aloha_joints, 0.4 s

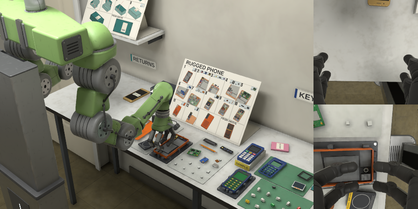R joints -10 -19 55 65 124 140 -46, 425 -147 44, -13 -6 -99, -99 -2 13, 23, tips 18 -20 131, 18 19 130, -18 19 130, -18 -20 131. L joints 19 0 76 28 131 133 -158, 532 357 164, 0 0 -100, 0 -100 0, 126, tips 18 74 147, 18 -74 147, -18 -74 147, -18 74 147. Torso joints 782. Base. Camera -617 -1088 1077, 63 59 -50, 66 -75 -3
[0.339, 0.005, 1.333, 0.494, 2.291, 2.314, -2.760, 1.00, 0.018, 0.074, 0.147, 0.018, -0.074, 0.147, -0.018, -0.074, 0.147, -0.018, 0.074, 0.147, -0.174, -0.326, 0.959, 1.128, 2.164, 2.437, -0.799, 0.18, 0.018, -0.020, 0.131, 0.018, 0.019, 0.130, -0.018, 0.019, 0.130, -0.018, -0.020, 0.131, 0.782, 0.000, 0.000, 0.000]

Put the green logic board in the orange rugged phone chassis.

[0.339, 0.006, 1.332, 0.493, 2.291, 2.314, -2.760, 1.00, 0.018, 0.074, 0.147, 0.018, -0.074, 0.147, -0.018, -0.074, 0.147, -0.018, 0.074, 0.147, -0.030, -0.207, 0.890, 1.072, 2.265, 2.295, -0.936, 0.37, 0.018, -0.032, 0.131, 0.018, 0.031, 0.130, -0.018, 0.031, 0.130, -0.018, -0.032, 0.131, 0.782, 0.000, 0.000, 0.000]
